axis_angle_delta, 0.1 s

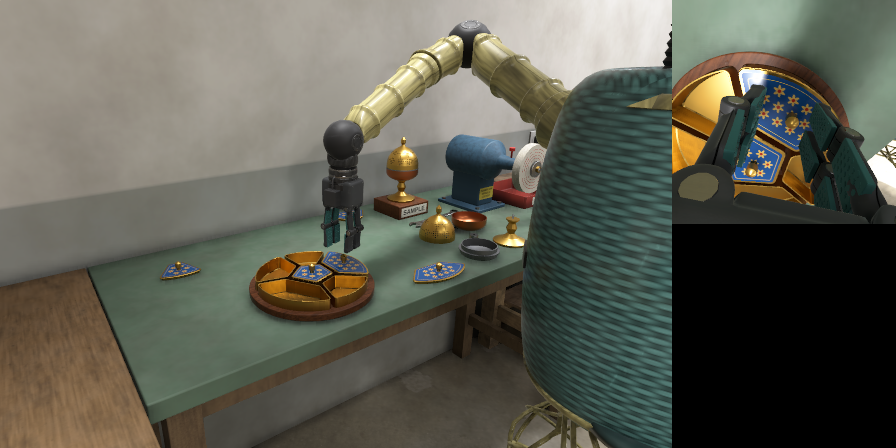R 579 -197 96, 2 0 -100, -97 25 -2, 45. Base. Camera 219 733 499, 35 -87 -34, -93 -37 -1

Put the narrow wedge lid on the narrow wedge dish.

position: 4.2 1.5 2.1; rotation: -0.01 0.03 -1.00 12.0
base: 0.0 0.0 0.0
